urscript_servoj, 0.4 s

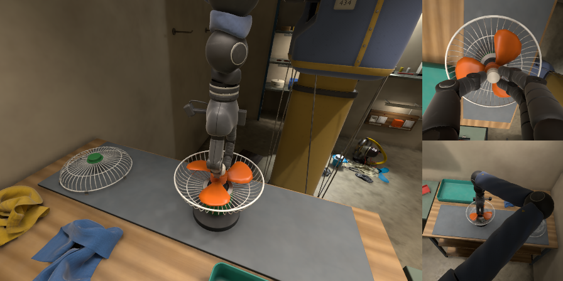R joints 99 40 -118 99 -67 4 -41, 776 -271 184, -1 1 -100, -99 -16 1, 20, tips 0 -23 176, 15 20 178, -15 20 178. Torso joints 866. Base. Camera 1147 -139 490, -79 -34 -51, -41 91 4
servoj([1.7343, 0.6996, -2.0592, 1.7243, -1.1758, 0.0758, -0.7208])
rq_move(221)
set_thumb([0.000, -0.023, 0.176])
set_index([0.015, 0.020, 0.178])
set_middle([-0.015, 0.020, 0.178])
set_torso([0.866])
set_base([0.000, 0.000, 0.0000])

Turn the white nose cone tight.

servoj([1.6934, 0.7175, -1.9949, 1.7227, -1.2209, 0.0433, 0.0175])
rq_move(246)
set_thumb([0.000, -0.007, 0.170])
set_index([0.015, 0.008, 0.174])
set_middle([-0.015, 0.009, 0.174])
set_base([0.000, 0.000, -0.0003])
